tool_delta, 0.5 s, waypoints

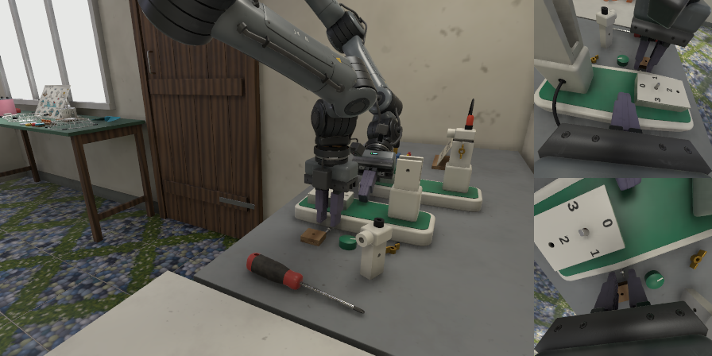R 123 291 595, 0 100 0, 78 0 -62, 21. L 221 275 677, -41 57 -71, -86 1 51, 0. Base. Camera 1127, -1 32 95, 100 2 0

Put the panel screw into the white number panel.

R499499511 L495502500500499500500 B500500500
